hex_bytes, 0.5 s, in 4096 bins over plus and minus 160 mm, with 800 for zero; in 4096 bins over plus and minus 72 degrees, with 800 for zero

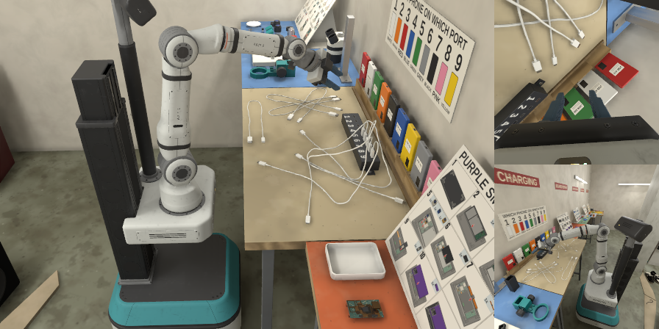R 304 646 1380, 75 62 24, 24 -58 78, 46. Base. Camera 772, -1 59 81, 100 1 0

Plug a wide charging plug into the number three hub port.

99E99F9B17F488246B95C800800800
